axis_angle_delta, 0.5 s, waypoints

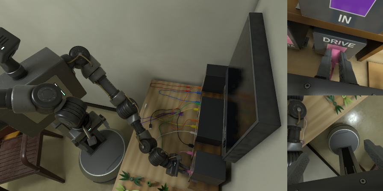R 455 40 468, 0 0 -100, 1 -100 0, 110. L 780 253 55, 69 32 -65, 42 -91 0, 16. Base. Camera 835 32 1084, -47 37 -80, 74 66 -13

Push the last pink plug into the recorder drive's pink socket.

right position: -0.1 0.0 0.0; rotation: 0.25 0.16 -0.95 0.3
left position: -0.1 0.0 0.1; rotation: 0.41 -0.87 -0.27 0.3; gripper: 2.7
base: 0.0 0.0 0.0
